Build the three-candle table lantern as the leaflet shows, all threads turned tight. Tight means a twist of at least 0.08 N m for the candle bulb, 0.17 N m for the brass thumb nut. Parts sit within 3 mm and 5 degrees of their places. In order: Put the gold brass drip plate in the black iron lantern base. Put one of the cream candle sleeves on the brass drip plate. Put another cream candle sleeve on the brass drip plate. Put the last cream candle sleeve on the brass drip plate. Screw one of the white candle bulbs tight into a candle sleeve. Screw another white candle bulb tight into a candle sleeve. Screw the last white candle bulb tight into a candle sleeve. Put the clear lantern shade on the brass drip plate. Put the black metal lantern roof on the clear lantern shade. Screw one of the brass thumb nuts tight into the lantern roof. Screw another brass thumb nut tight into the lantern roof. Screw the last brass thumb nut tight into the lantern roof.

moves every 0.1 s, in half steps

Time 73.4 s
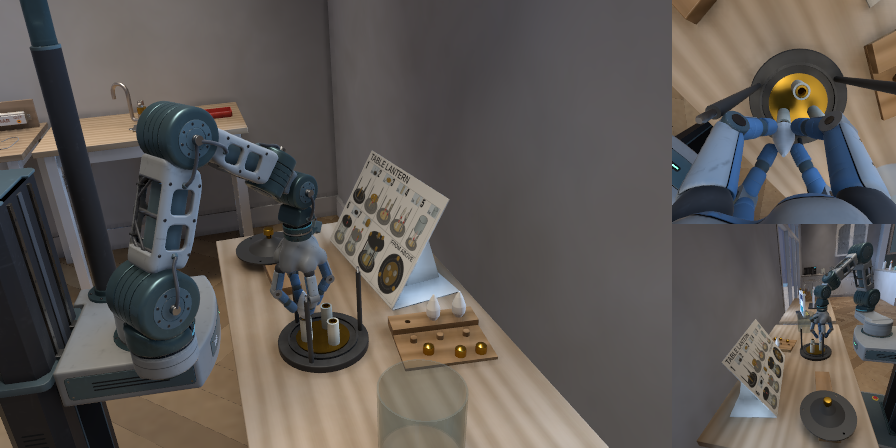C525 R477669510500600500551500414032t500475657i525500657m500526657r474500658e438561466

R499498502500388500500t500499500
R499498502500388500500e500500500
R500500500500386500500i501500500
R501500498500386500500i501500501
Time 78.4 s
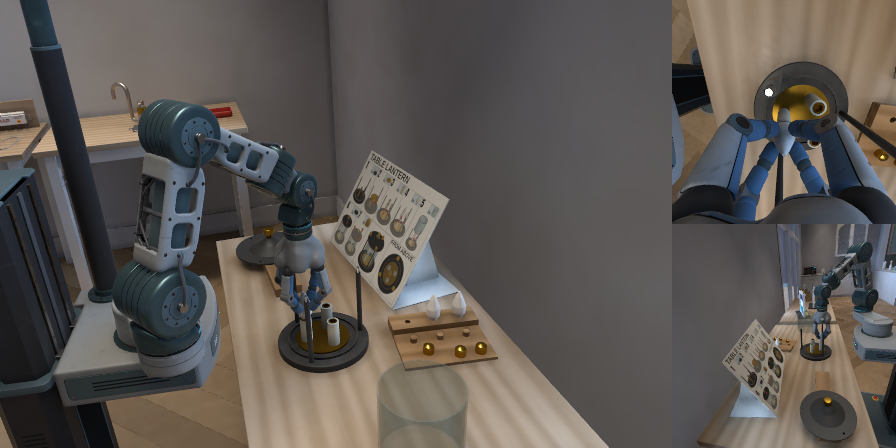C525 R477669510500600500580500440024t500479657i521500657m500522657r478500657e439561466

R501500498500614500500
R500500500500614500500
R500500500500612500500
R498500499501612498500
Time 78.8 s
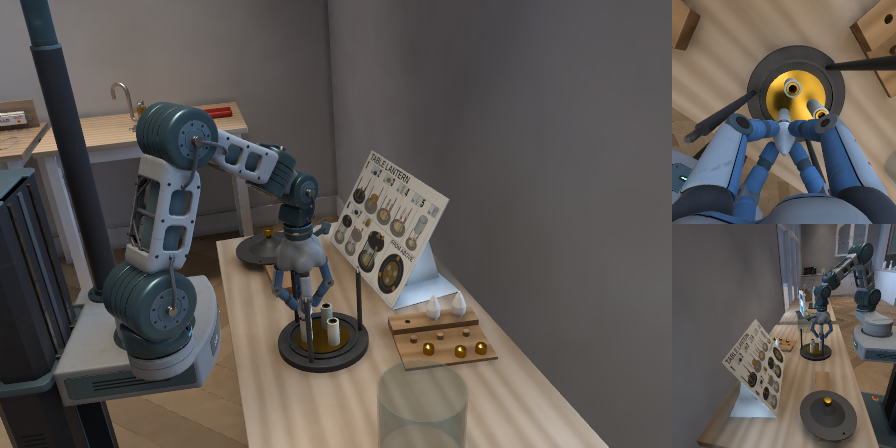C525 R477669510500600500510500400024t500479657i521500657m500522657r479500657e438562467

R498500499500614500500
R500500500500590500500e493508502
R500500500500544500500
hold
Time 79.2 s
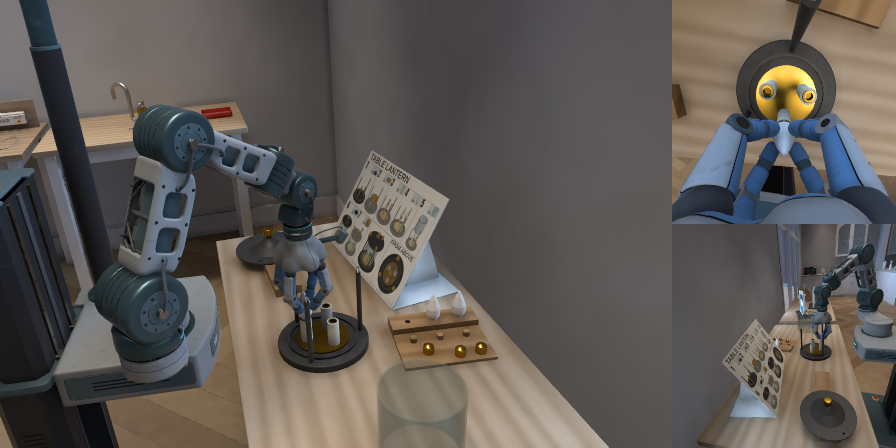C525 R477669510500600500460500409024t500479657i521500657m500522657r479500657e437563467

hold
Rt500506498i490500496m500492497r509500496
Rt500502499i497500499m500497499r503500499
Rt500499500i501500500m500501500r499500500
Rt500497500i503500500m500503500r497500500
Rt500497500i503500500m500504500r497500500
hold
Rt500498500i502500500m500501500
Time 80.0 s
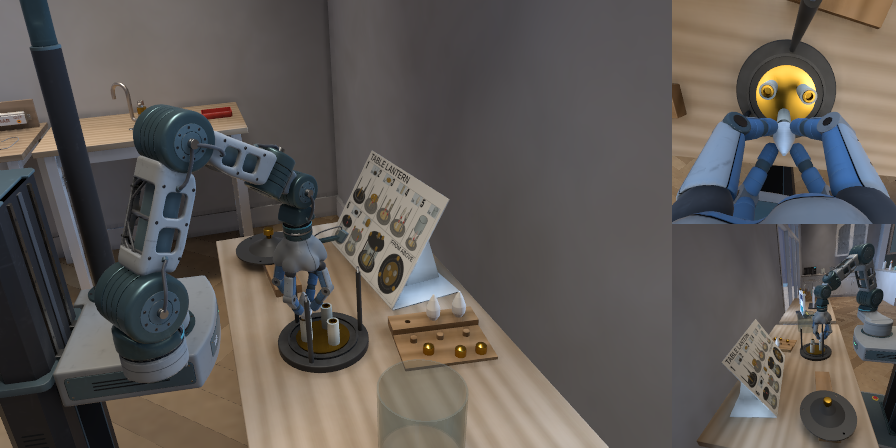C525 R477669510500600500460500408032t500475658i525500658m500526657r475500658e437563467

Rr499500500
R500500500500492500500r499500500
R500500500500452500500t500499500i501500500m500500501
R500500500500408500500
